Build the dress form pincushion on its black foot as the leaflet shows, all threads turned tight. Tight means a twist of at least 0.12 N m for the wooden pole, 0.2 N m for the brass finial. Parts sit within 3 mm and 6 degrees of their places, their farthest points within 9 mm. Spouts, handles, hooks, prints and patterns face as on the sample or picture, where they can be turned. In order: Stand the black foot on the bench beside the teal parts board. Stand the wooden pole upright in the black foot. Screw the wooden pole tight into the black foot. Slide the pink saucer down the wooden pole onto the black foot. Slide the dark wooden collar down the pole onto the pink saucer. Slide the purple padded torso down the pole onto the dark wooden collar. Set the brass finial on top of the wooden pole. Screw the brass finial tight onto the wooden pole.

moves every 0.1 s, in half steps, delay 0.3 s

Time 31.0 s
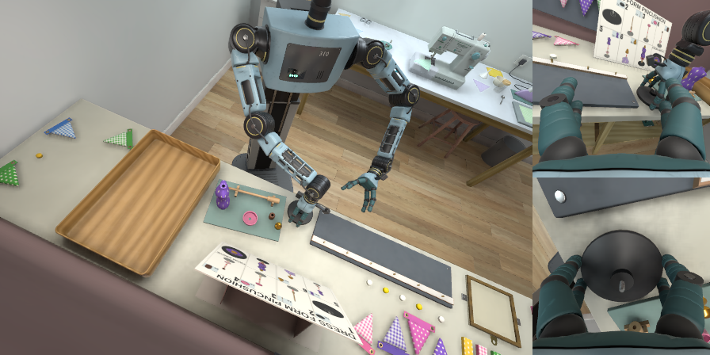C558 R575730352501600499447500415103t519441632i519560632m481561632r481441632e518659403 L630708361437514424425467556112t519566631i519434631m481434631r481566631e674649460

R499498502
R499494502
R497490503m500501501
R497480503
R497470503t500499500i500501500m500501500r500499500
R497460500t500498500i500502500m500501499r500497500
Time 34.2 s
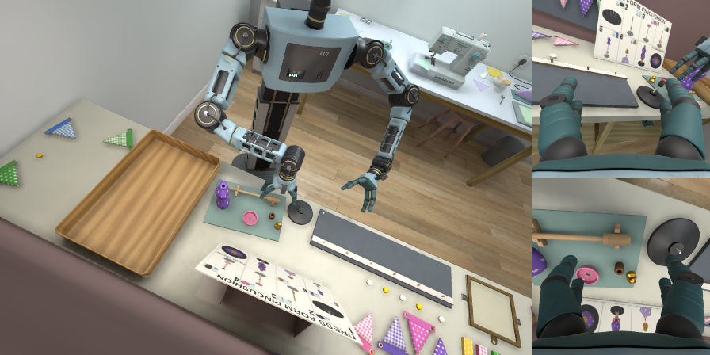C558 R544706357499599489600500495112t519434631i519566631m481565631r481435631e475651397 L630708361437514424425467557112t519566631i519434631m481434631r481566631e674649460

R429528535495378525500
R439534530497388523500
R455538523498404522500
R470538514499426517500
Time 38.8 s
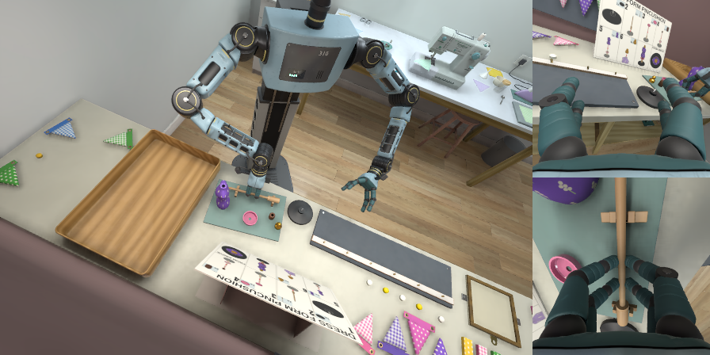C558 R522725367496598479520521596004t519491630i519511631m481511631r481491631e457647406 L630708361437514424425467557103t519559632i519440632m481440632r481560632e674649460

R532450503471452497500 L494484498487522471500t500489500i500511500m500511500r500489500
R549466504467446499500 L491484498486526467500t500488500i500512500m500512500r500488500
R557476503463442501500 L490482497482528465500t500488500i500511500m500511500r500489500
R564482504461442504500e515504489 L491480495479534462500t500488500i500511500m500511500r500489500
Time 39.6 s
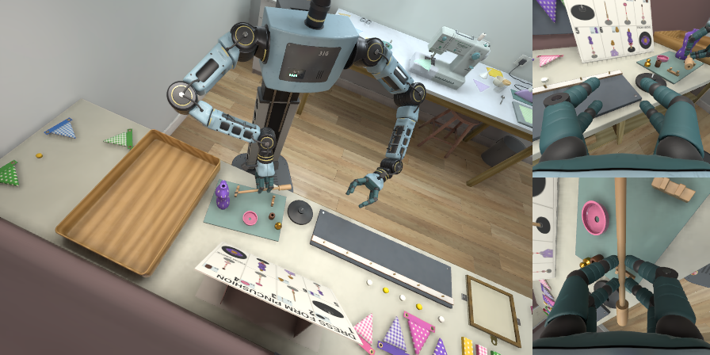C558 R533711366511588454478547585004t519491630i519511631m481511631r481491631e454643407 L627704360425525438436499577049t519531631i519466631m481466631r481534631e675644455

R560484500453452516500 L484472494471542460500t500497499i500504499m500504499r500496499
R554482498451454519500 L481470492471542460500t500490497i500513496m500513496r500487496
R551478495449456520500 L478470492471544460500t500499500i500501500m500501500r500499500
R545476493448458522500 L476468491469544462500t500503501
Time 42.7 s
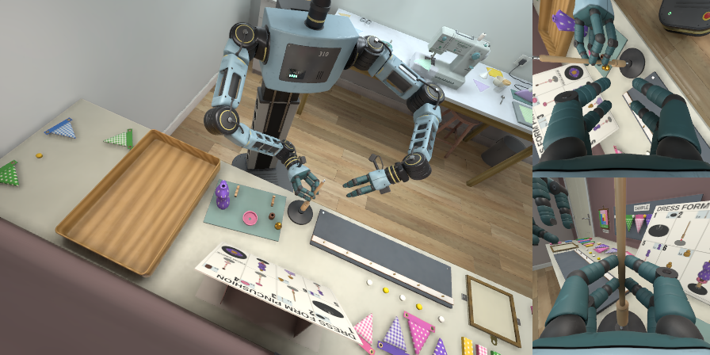C558 R574691353546500411411500454004t519490630i519511631m481511631r481491631e486648393 L606678354437577497571560537027t519522631i519478631m481478631r481522631e668626427

R500504503501500498500
R500508503
R499510504
R497512503
R497512503
R499510502
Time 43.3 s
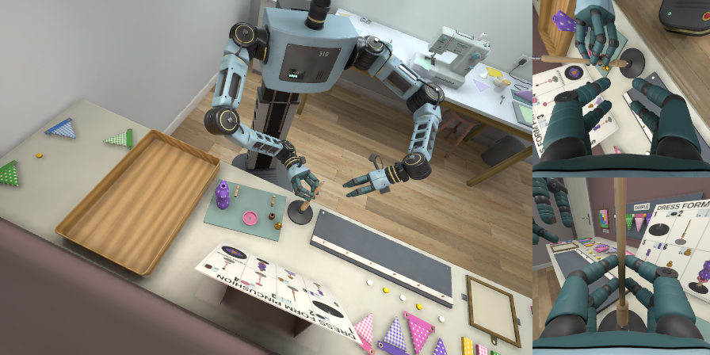C558 R574691353546501411411501454004t519490630i519511631m481511631r481491631e486649393 L606678354437577497571560537027t519522631i519478631m481478631r481522631e668625427

R499510502
R499510502
R499510502
R499508502
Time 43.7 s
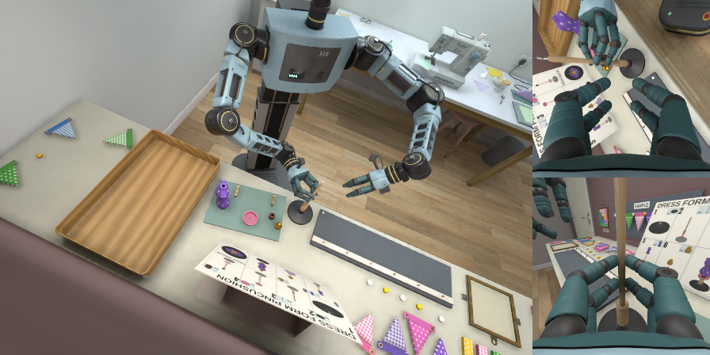C558 R574694353546501411411501454004t519490630i519511631m481511631r481491631e486650393 L606678354437577497571560537027t519522631i519478631m481478631r481522631e668625427

hold
hold
hold
R497500503
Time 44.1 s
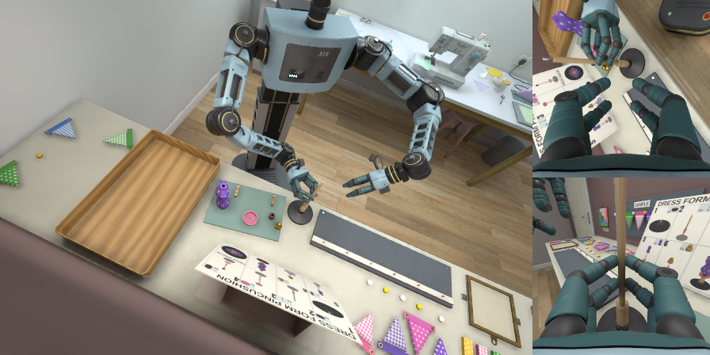C558 R574695353546501411411501454004t519490630i519511631m481511631r481491631e487651394 L606678354437577497571560537027t519522631i519478631m481478631r481522631e668625427

hold
Rt500509496i500483491m500482491r500516492
Rt500503499i500494498m500494498r500506498
Rt500499500i500501500m500501500r500499500
Rt500497500i500503500m500503500r500497500
Rt500495500i500505500m500505500r500495500
Rt500488500i500512500m500512500r500487500
Ri500509500m500509500r500489500
Rt500494500
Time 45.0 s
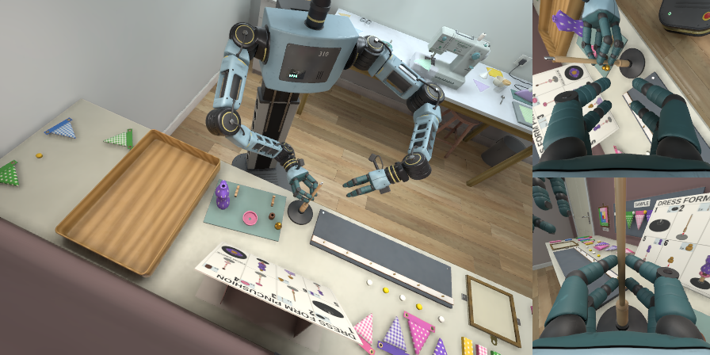C558 R574696353546501411411501454009t519488631i519513631m481513631r481489631e487651394 L606678354437577497571560537027t519522631i519478631m481478631r481522631e668625427

Rr500497500
hold
hold
hold
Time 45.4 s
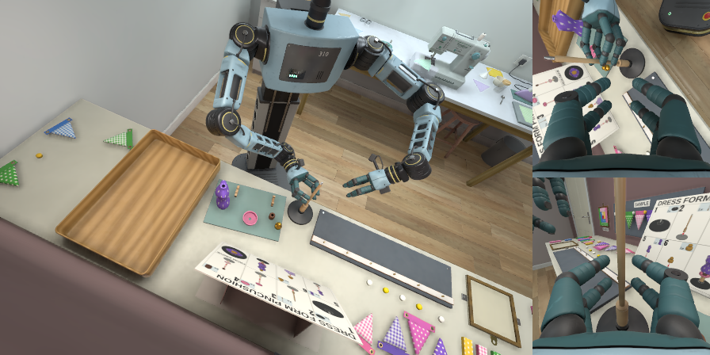C558 R574696353546501411411501454029t519477631i519522631m481522631r481478631e487651394 L606678354437577497571560537027t519522631i519478631m481478631r481522631e668625427

R496514505503498503500t500488500i500512500m500512500r500488500 L483486499500500490500
R495530506509496505500t500485500i500515500m500515500r500486500 L465472492502498478500
R495548503517494511500 L442452486506496464500
R495558496526490516500 L426440480508494452500
R495564493532486521500 L410430477509494442500
R495568496538482523500m500501500 L400426477508492437500
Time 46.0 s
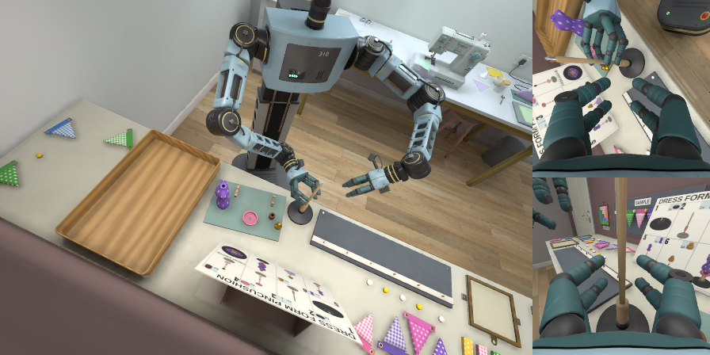C558 R574698353547503412412501453047t519468631i519531631m481531631r481469632e487651394 L605676353440580497573557538027t519522631i519478631m481478631r481522631e667624426

R493564502539482525500r500499500 L396430482504490436500
R493558505536482522500 L399440487501490439500
R496552505530486520500 L415464492501490449500
R500546503521488515500 L436488496500492459500
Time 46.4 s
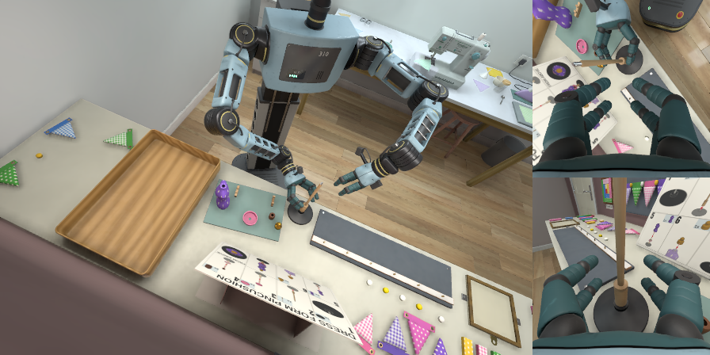C558 R574708353551521417415500448059t519463631i519537631m481537631r481463631e485650393 L593667350464593500585532542027t519522631i519478631m481478631r481522631e655614414

R502534501 L462516499500496474500
L483536502
L496550502
R502500501 L500552503
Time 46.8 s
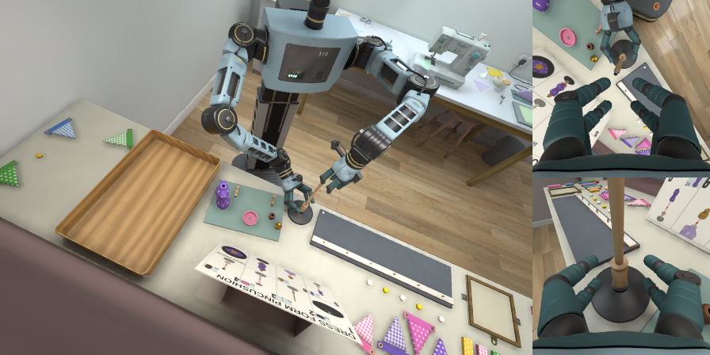C558 R573718353555540426420500440059t519462631i519537631m481538631r481463631e485647392 L579660348494600500588505547027t519522631i519478631m481478631r481522631e634604404

L502546504
L500534503
L500520503
hold
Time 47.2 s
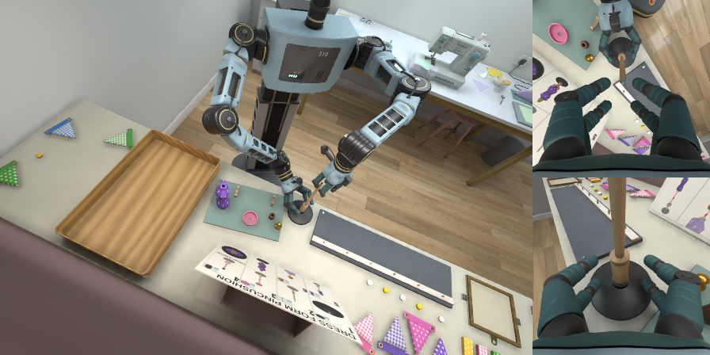C558 R573720353555543428421500439059t519462631i519537631m481538631r481463631e485647392 L577667347500600500588500548027t519522631i519478631m481478631r481522631e629607403

hold
hold
hold
hold
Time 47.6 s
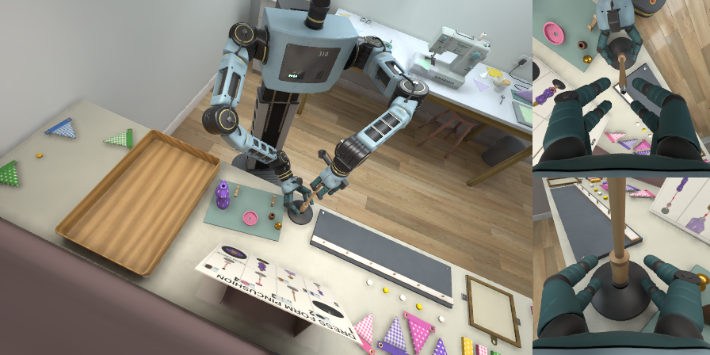C558 R573720353555543428421500439059t519462631i519537631m481538631r481463631e485647392 L577671347500600500588500548027t519522631i519478631m481478631r481522631e629609403

hold
L503498503
hold
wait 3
R502504501
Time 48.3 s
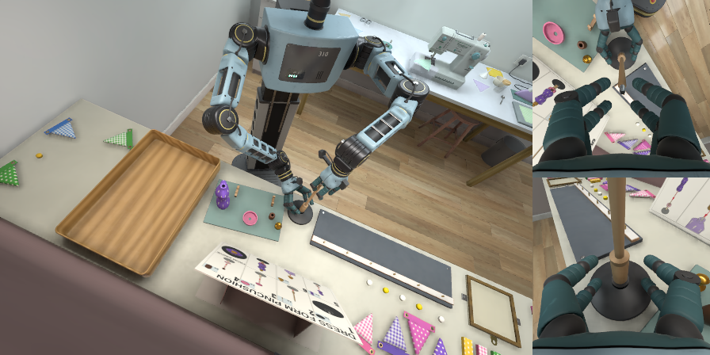C558 R573720353555543428421500439059t519462631i519537631m481538631r481463631e485647392 L577671347500600500588500548027t519522631i519478631m481478631r481522631e630609403

R504514498
R505520497
R503520497
R501516498
R502514501
R502516501
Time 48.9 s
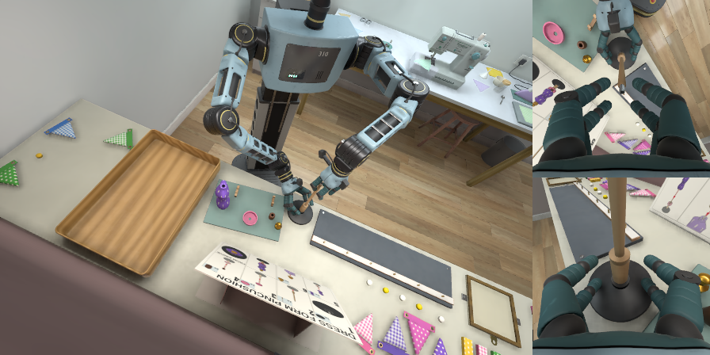C558 R574722352555543428421500439059t519462631i519537631m481538631r481463631e486648392 L577671347500600500588500548027t519522631i519478631m481478631r481522631e630609403

hold
Rr500499500
L501502498
Rm500499500r500498500
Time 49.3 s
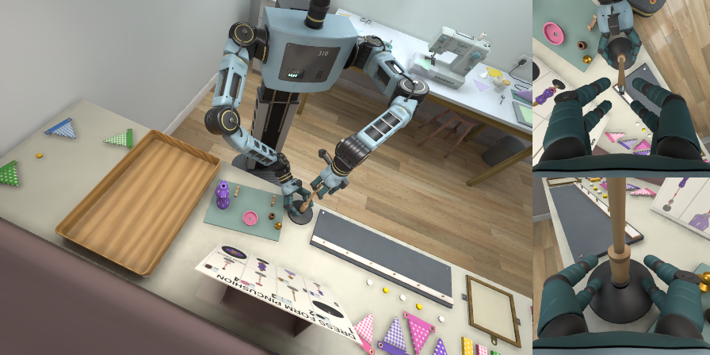C558 R574723352555542428421501439059t519462631i519537631m481538631r481463631e487649393 L577671348500600500588500548027t519522631i519478631m481478631r481522631e630609403

hold
Rr500498501 Lt500495500i500505500m500505500r500495500
L503500500500502500500
R500514503 L503500500500504500500t500495500i500505500m500505500r500495500
R500510503 L501500498500508500500t500495500i500505500m500505500r500495500
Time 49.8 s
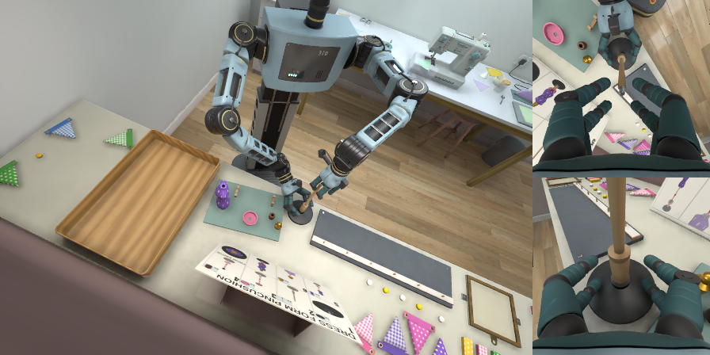C558 R574723352555542428420501439059t519462631i519537631m481538631r481463630e487649393 L577671348500600500588500548027t519522631i519478631m481478631r481522631e629609403

L500500500500514500500t500495500i500505500m500505500r500495500
R499508502 L497500497500528500500t500495500i500505500m500505500r500495500
Rm500499500r500497501 L494498498500544500500t500495500i500505500m500505500r500495500
L488498498500578500500t500495500i500505500m500505500r500495500
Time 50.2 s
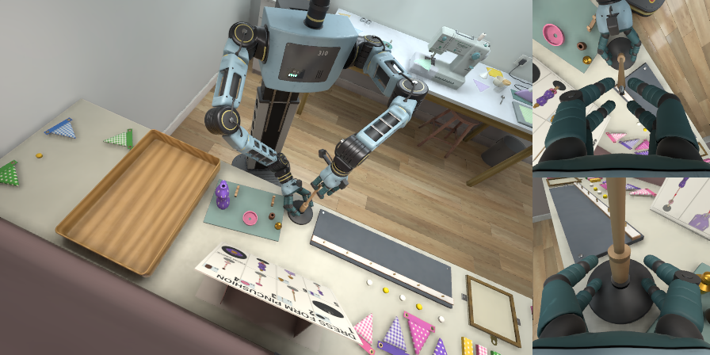C558 R574723352555542428421501439059t519462631i519537631m481538631r481463631e487649393 L577671348500600500589500545014t519515631i519485631m481485631r481515631e629609403

R500508503 L483498499500608500500t500500499i500500499m500505500r500495500
L480500502500632500500t500501499i500500499m500505500r500495500
L479500506500642500500m500505500r500495500
R500510503 L480500512500646500500t500492498i500510497m500507497r500493497
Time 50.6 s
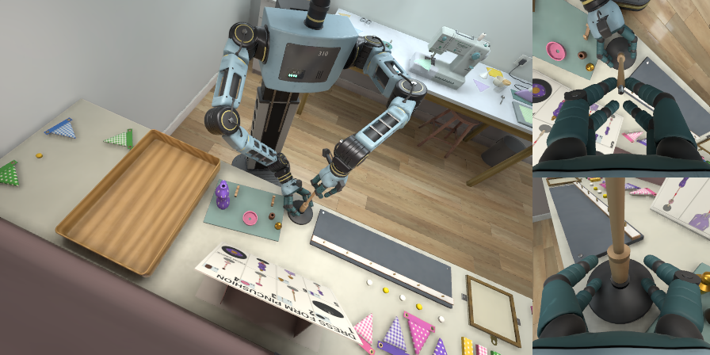C558 R574723352555543429421501439059t519462631i519537631m481538631r481463631e487649393 L576671347500600500598500519007t519511632i519488632m481490631r481510631e628609402

L483500514500646500500t500486495i500519492m500515491r500485491
Rm500499501 L485500519500646500500t500482492i500526487m500522486r500478486
L488500521500646500500t500484492
L494500523500646500500t500484492
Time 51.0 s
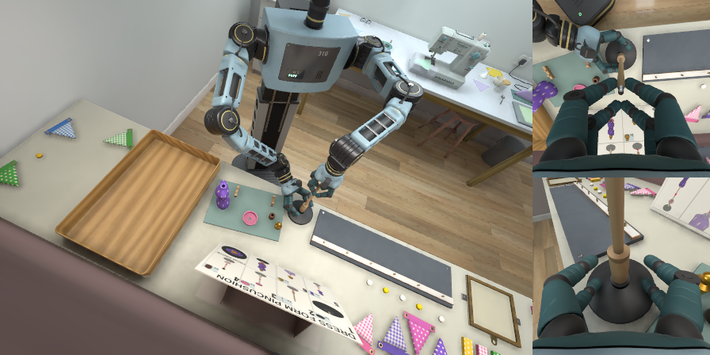C558 R574723352556543429421501439059t519462631i519537631m481538631r481463631e487649393 L572671348500600500583500445006t519510631i519488631m481494631r481506631e626610402

L498500524500648500500e512498502
L504500524500646500500e516498503
L508500522500646500500e517496504
L513500521500646500500
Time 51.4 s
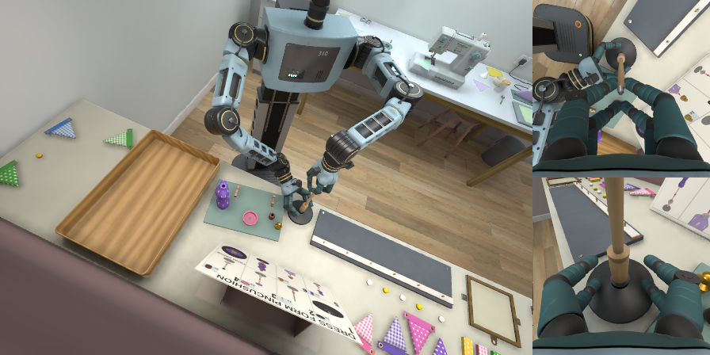C558 R574723352555542428421501439059t519462631i519537631m481537631r481462631e487649393 L570671351500600500527500404004t519510631i519490631m481495630r481505630e627611402

L518500520500648500500
L520500517500648500500
L522500511500646500500
Rm500500499 L525500508501646498500
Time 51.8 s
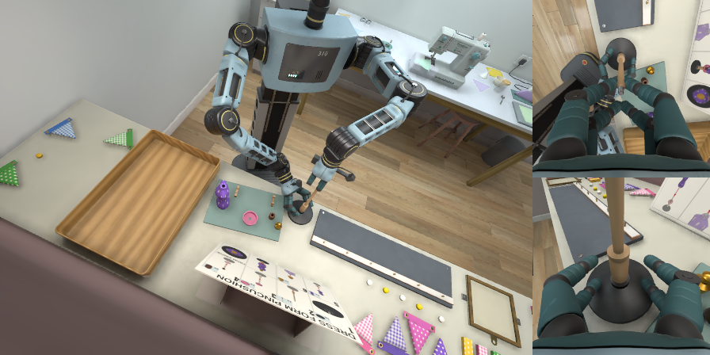C558 R574723352555542428421501439059t519462631i519537631m481537632r481462631e487649393 L570671354500600500449500414004t519509631i519489631m481495630r481505630e630611402

L526500500501646498500
L527500496501646498500
R502510501 L525500492500646500500
R502510501500500503500 L523500488500646500500
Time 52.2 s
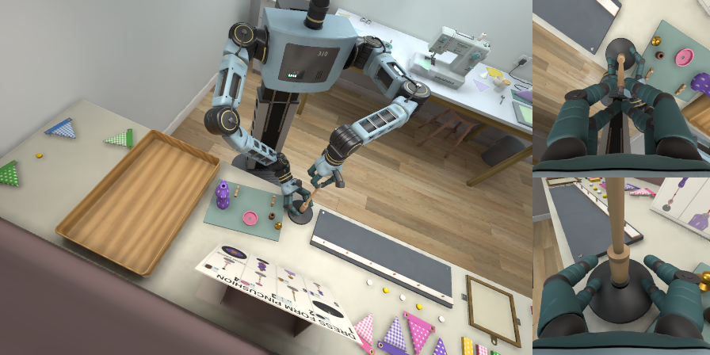C558 R574723352555542428421501439059t519462631i519537631m481537631r481462631e487649393 L573671357500600500403500478004t519509631i519489631m481495630r481505630e634611404

L520500482500648500500
L518500478500648500500
L512500476500646500500
Rm500500501 L508500475500646500500
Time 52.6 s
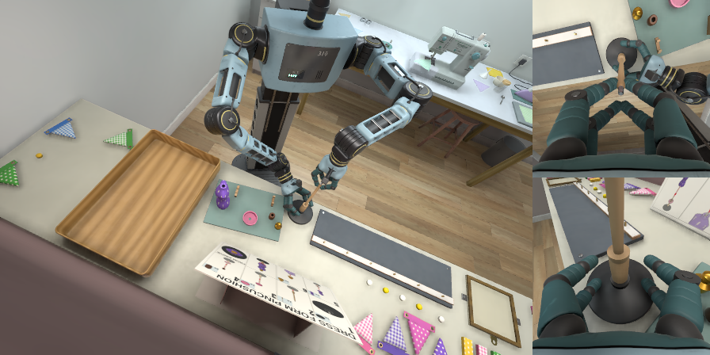C558 R574723352555543428421501439059t519462631i519537631m481538631r481462631e486649393 L578671356500600500422500563004t519510631i519490631m481495630r481505630e636612404

L502500473500646500500
L498500475500646500500
L493500476500638500500
L491500482500602500500
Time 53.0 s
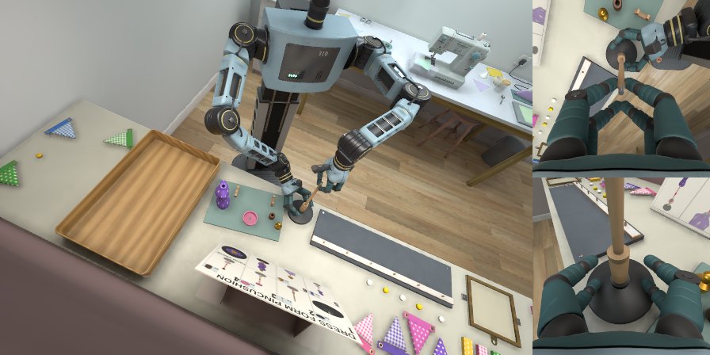C558 R574723352555543428420501439059t519462631i519537631m481537631r481462631e487649393 L579671353500600500493500600004t519510631i519490631m481495630r481505630e636613404

hold
hold
hold
hold
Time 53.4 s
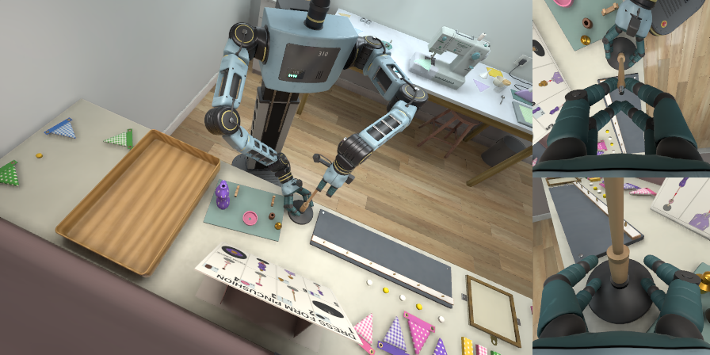C558 R574723352555543428420501439059t519462631i519537631m481537631r481462631e487649393 L579671349500600500559500581004t519510631i519490631m481495630r481505630e633614403

L498500499500500500500
Rm500501500
Rr500499500
hold
hold
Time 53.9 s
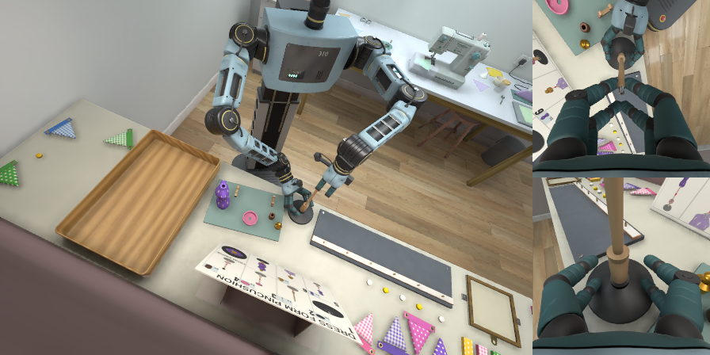C558 R574723352555543428421501439059t519462631i519537631m481537631r481462631e487649393 L579671349500600500563500577004t519510631i519490631m481495630r481505630e632614403

hold
Rm500502500
hold
Rr500500501
hold
Lt500485493i501520489m500518489r500482489
Rm500502501 L497500500500492500500t500494497i500509496m500508496r500492496
Rr500501500 L499500502500484500500t500501500i500499500m500499500r500501500
L502500507500448500500t500503500i500497500m500497500r500503500e504490501
L505500512500406500500t500504500i500495500m500496500r500504500
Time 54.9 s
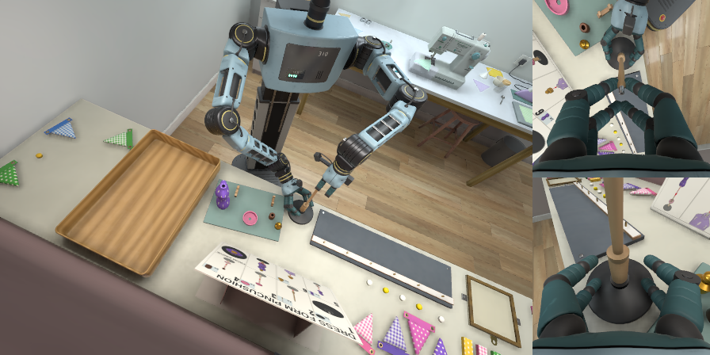C558 R574723352555543428421501439059t519462631i519537631m481538631r481462631e487649393 L579671349500600500564500577004t519510631i519490631m481495630r481505630e632614403

L505500519499372502500t500506500i500493500m500492500r500508500
L504500524500356500500t500505500i500496500m500492501r500508501
Rm500501500 L498500524500350500500t500502500
L494500523500348500500m500496500
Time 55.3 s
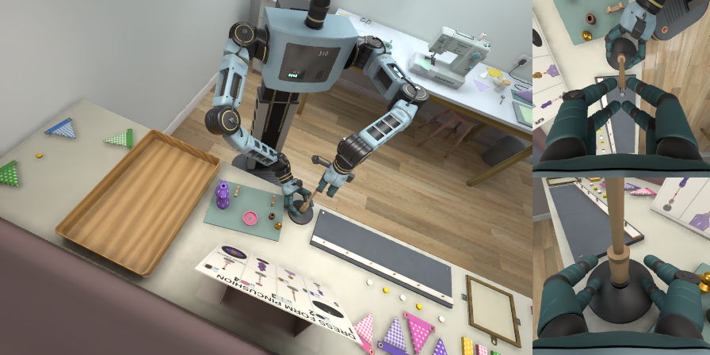C558 R574723352555543428421501439059t519462631i519537631m481538632r481462631e487649393 L579671350500600500537500593012t519515631i519486631m481491630r481509630e633613403

L491500521500348500500t500499500m500498500r500502500
L486500520500348500500
L483500517500348500500
Rm500500499 L480500512500348500500
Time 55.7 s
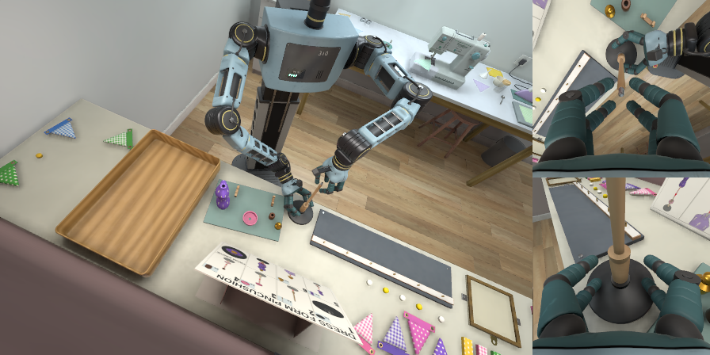C558 R574723352555543428421501439059t519462631i519537631m481538632r481463631e487649393 L579671354500600500457500590018t519518631i519483631m481484631r481516631e636612404

Rr500499500 L478500508500348500500
L477500502499348502500
Rm500499500 L477500497500348500500
L478500492500348500500
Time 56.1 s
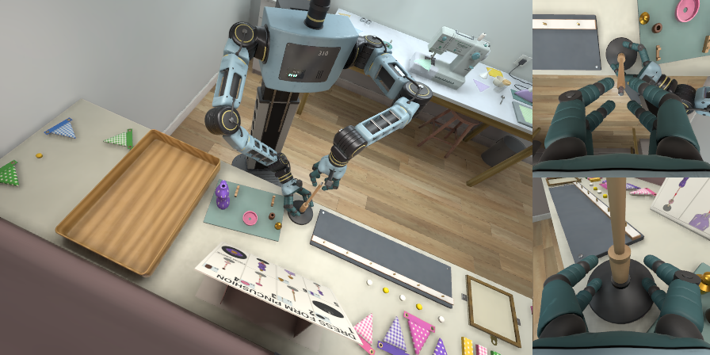C558 R574723352555543428421501439059t519462631i519537631m481539631r481463631e487649393 L576671356500600500404500529018t519517631i519483631m481483631r481517631e636612404

L480500489500348500500
Rm500498500 L484500484500348500500
L487500481498348499500
L492500478500348500500e477492497
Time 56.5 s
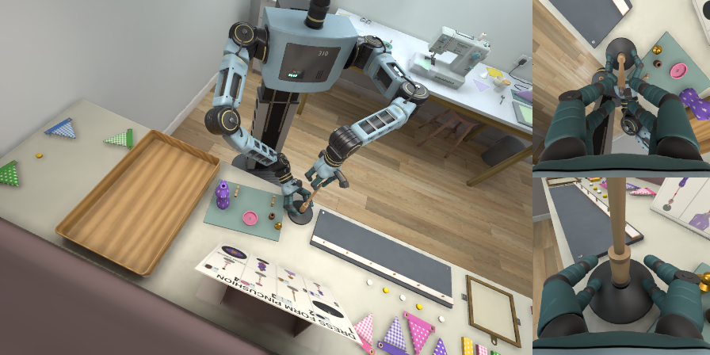C558 R574723352555543428420501439059t519462631i519537631m481539631r481463631e487649393 L573671356500600500410500457018t519517631i519483631m481483631r481517631e633612403

Rm500498500 L498500477500348500500
Rm500497501 L502498478499350502500
R500510503r500499501 L507500479498350499500
L512500479498348499500
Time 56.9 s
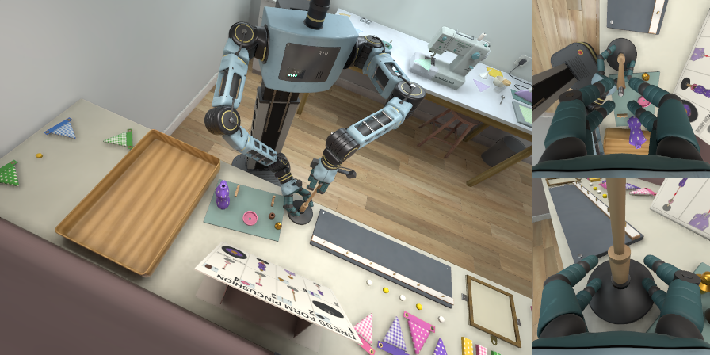C558 R574723352555543428420501439059t519462631i519537631m481539631r481463631e487649393 L570671353500600500482500402018t519517631i519483631m481483631r481517631e628611402

R500512503r500499501 L515500481500348500500
L518498484499348502500
R500510503m500497500 L522498489499348502500
L525500495500348500500
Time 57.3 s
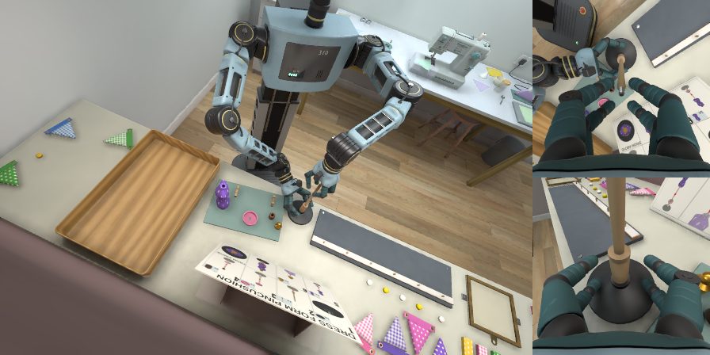C558 R574723352555543428420501439059t519462631i519537631m481538631r481462631e487649393 L571671349500600500561500421018t519517631i519483631m481483631r481517631e626610402

L527500499500348500500
L526500503500352500500
L519500505500386500500
Rm500497500 L512500505500432500500
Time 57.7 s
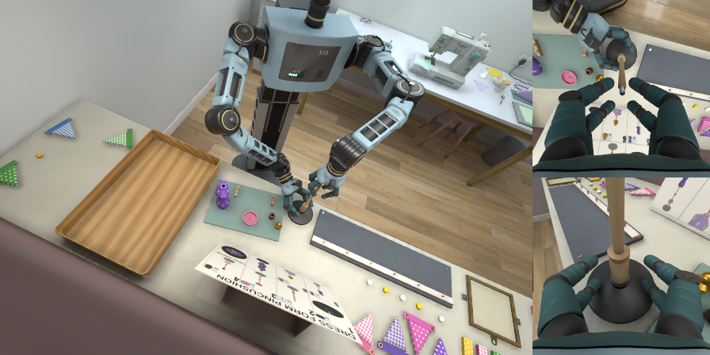C558 R574723352555543428420501439059t519462631i519537631m481538631r481462631e487649393 L574671347500600500600500492018t519517631i519483631m481483631r481517631e627610402

hold
hold
hold
hold
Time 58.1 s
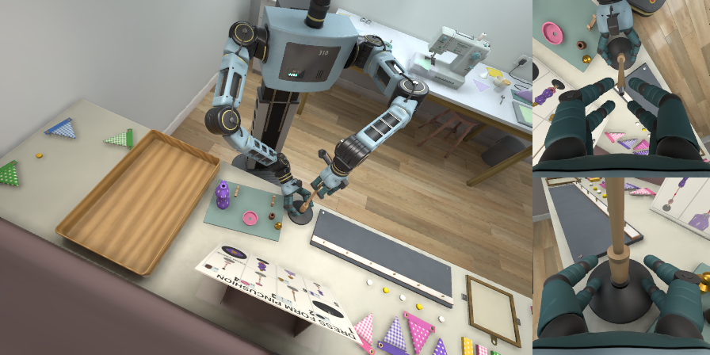C558 R574723352555543428420501439059t519462631i519537631m481538631r481462631e487648393 L577671348500600500587500549018t519517631i519483631m481483631r481517631e630609403

hold
Rr500501500
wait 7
Rr500502500
hold
hold
hold
hold
hold
Rm500497499
Rr500503500
hold
Rm500496500 Lt500495500i500505500m500504500r500495500
L502500501500502500500
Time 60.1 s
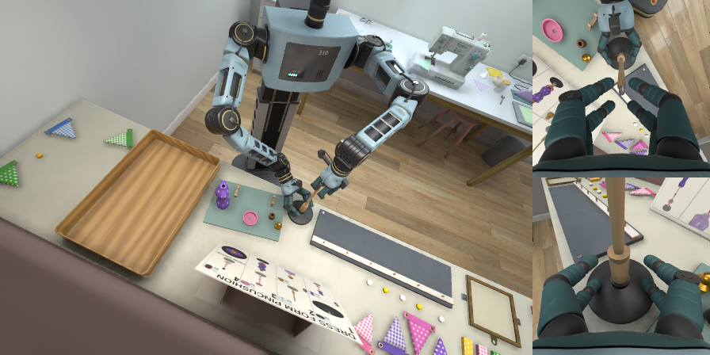C558 R574723352555543428421501439059t519462631i519537631m481538631r481462631e487649393 L577671348500600500586500551018t519517631i519483631m481483631r481517631e630609403

L502500501500506500500t500495500m500505500r500495500
L500500500500510500500t500495500i500505500m500505500r500495500
L498500499500518500500t500495500i500500501m500505500r500495500
L496500499500532500500t499500500i500499500m500505500r500495500
Rm500495500 L493500499500554500500i500500499m500505500r500495500
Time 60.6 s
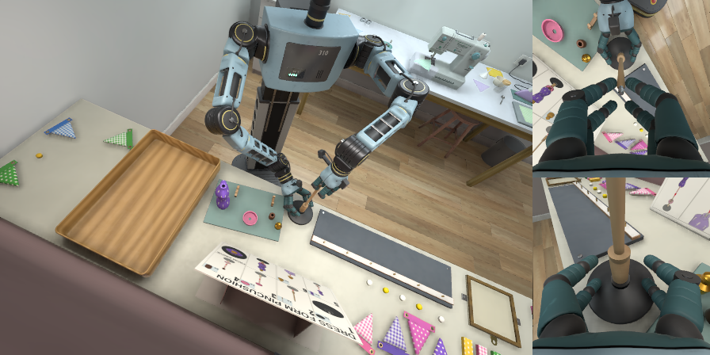C558 R574723352555543428421501439059t519462631i519537631m481538631r481462631e487649393 L577671348500600500587500550009t519512631i519487631m481487631r481512631e630609403

Rm500495501 L487500497500588500500t500501499m500505500r500496500
Rr500502501 L483500499500616500500t500492497i500511496m500507496r500493496
L479500501500636500500t500486494i500519492m500515491r500485491
Rm500495500r500503501 L479500506500644500500t500482492i500526487m500522486r500477486
